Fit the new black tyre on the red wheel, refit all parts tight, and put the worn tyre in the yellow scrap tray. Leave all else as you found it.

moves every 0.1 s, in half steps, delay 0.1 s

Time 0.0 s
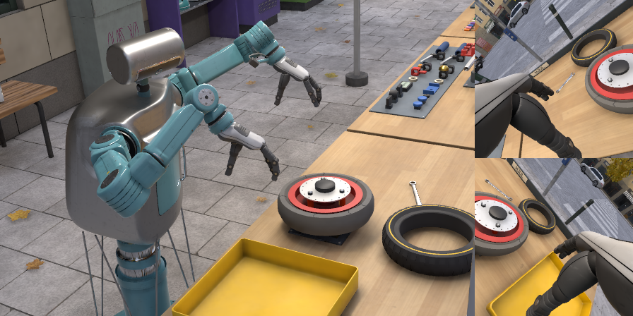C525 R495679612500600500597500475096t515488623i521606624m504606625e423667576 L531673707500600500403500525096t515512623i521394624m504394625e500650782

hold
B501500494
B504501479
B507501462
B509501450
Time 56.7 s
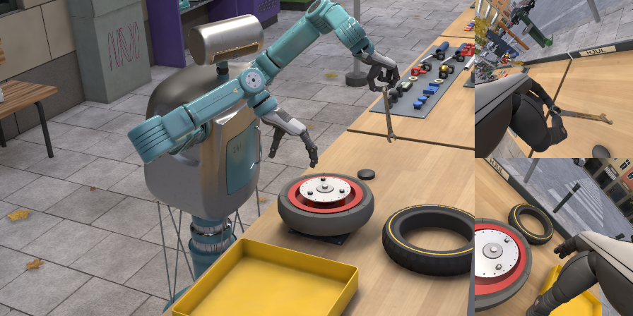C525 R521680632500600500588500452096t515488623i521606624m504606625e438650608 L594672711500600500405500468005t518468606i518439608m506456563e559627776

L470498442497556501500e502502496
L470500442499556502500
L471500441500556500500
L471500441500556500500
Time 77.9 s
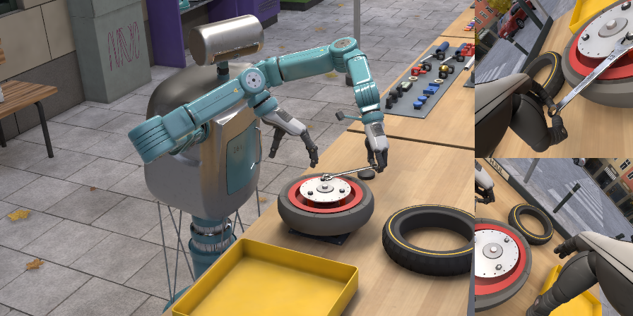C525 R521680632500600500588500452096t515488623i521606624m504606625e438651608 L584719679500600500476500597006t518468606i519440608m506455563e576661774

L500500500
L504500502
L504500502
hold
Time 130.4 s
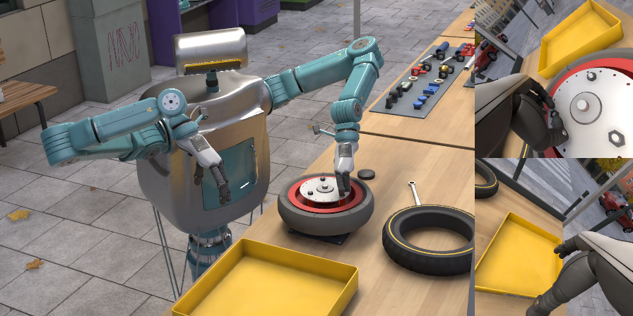C525 R470681597500600500561500421096t515488623i521606624m504606625e384651609 L555717646500600500526500597009t518470606i518436608m507457573e588657735

L498502499500582500500e515592472
L498502499500596500500m500500501e505584450
L498502499500610500500
L496500498500618500500
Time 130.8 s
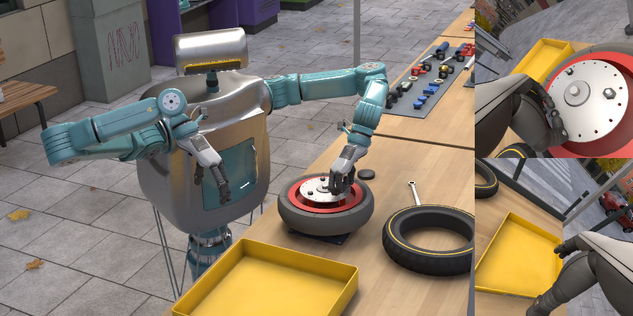C525 R470680597500600500561500421096t515488623i521606624m504606625e384650610 L555717646500600501579500562009t518470606i518435608m506457574e589673726

L494500499498620499500
L496500500498622499500e456496393
L497500501501622498500
L497500501501620498500e440478405
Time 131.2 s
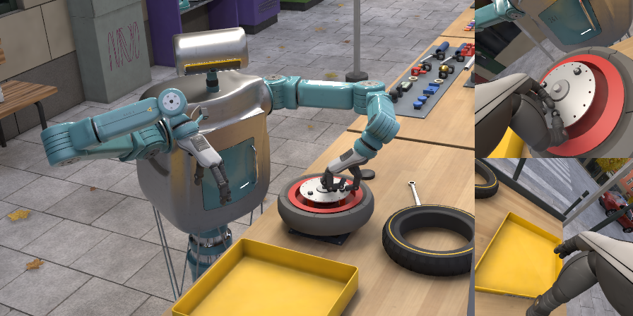C525 R470681597500600500561500421096t515488623i521606624m504606625e384651609 L554717647499600500595501467009t518470606i518435608m506457574e580674704

L497500501499620497500e438456418
L499498502500622496500e436432435
L501496503500606496500e447440455
L502498501499562497500
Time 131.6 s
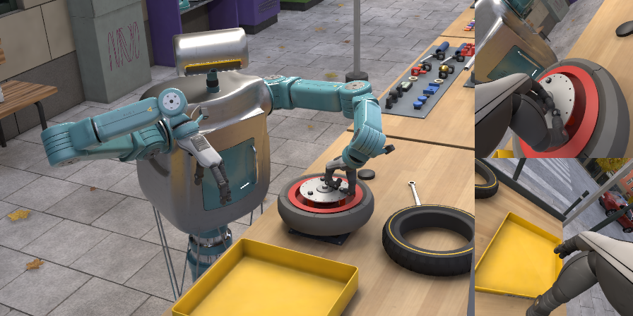C525 R470680597500600500561500421096t515488623i521606624m504606625e384651609 L553717647499600500546501411009t518470606i518436608m506457574e568664691

hold
hold
hold
L500500500501496498500t500497500i500504500
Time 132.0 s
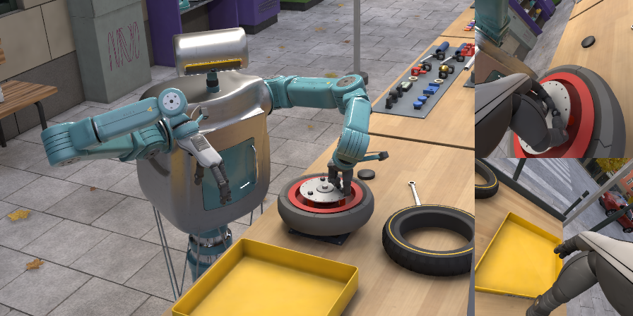C525 R470680597500600500561500421096t515488623i521606624m504606625e384651610 L554717647499600500530500405009t518470606i518436608m506457574e567663690

L500500500501492498500t500496500i500505500
L500500500500482500500i500505500
L501500498500468500500t500500501i501505500
L503500499500436500500t500502500i501505500e522498526
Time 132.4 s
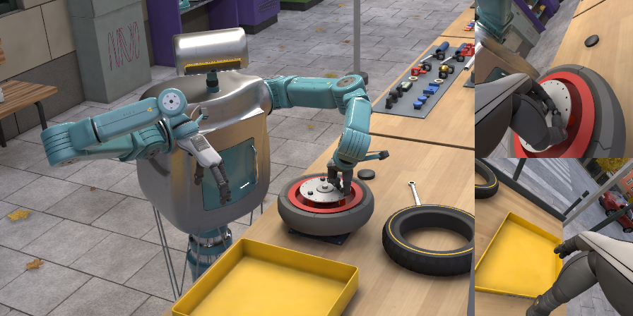C525 R470680597500600500561500421096t515488623i521606624m504606625e384651609 L554717647500600500539500408004t518467606i518440608m506457574e568664691

L503500499498406499500t500501499i500501499
L504500497498392499500t500497498i500502498m500500498
L504500497499388502500i500503497m500500497e554496576
L501500498499386502500m500500497
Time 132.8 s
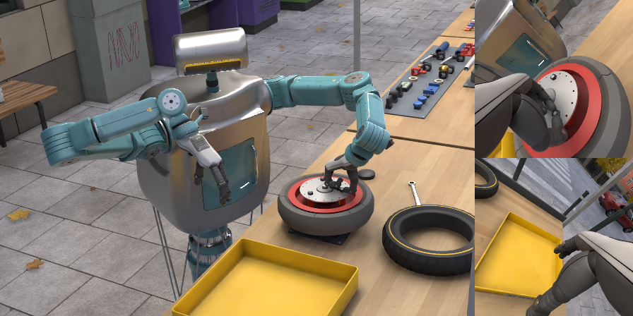C525 R470680597500600500561500421096t515488623i521606624m504606625e384651610 L554718646501600500588499452003t518467605i518442607m507457573e578664703

L503498499499386502500t501497499i501504498m500500497e546480594
L503498499499388502500m500500497
L502498501499388502500m500500497e526468597
L502498501499388502500m500500497
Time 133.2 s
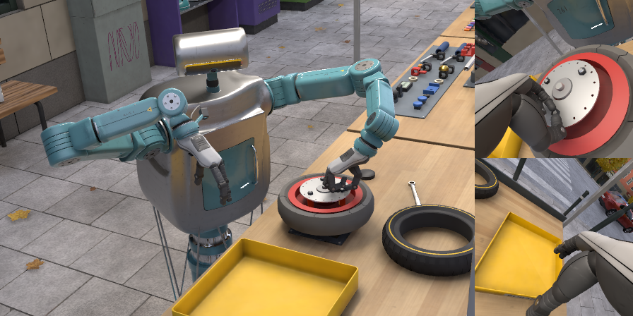C525 R470680597500600500561500421096t515488623i521606624m504606625e384650610 L555718646501600501594499533002t518466605i519442607m507457569e586659723

L501498503499392502500e495436571
L499498502497404501500t500498499m500500497
L497498501498418499500
L497498501500426500500m500500497
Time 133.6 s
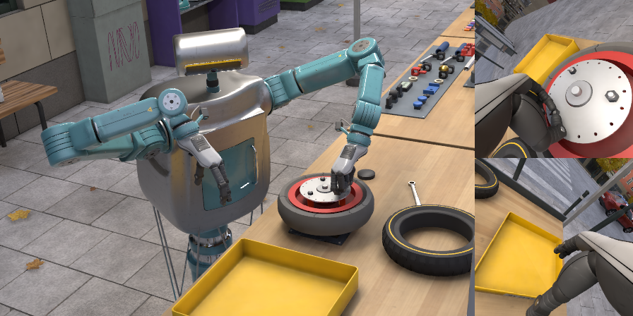C525 R470681597500600500561500420096t515488623i521606624m504606625e384651609 L555718646500600500547500588001t518466605i519442607m507457566e582643733

L499498502500438500500e437408481
L499498502501450498500e458444486
L499498502501456498500m500499499e478474490
L497500501501450498500e498498495
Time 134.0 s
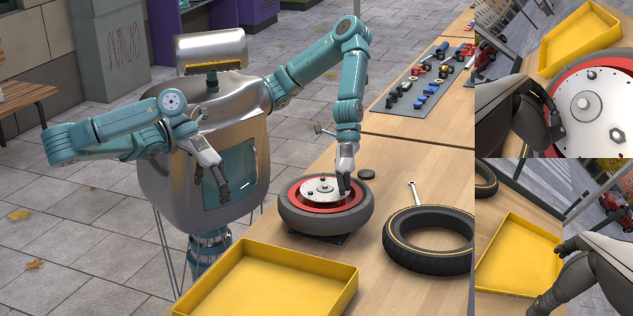C525 R470680597500600500561500421096t515488623i521606624m504606625e384651610 L555717647499600501505499600001t517466605i519442608m507457564e573630730

L497500501499436497500e518526492
L500498500499426497500e528542483
L500498500499422497500e523544467
L499498502499420497500
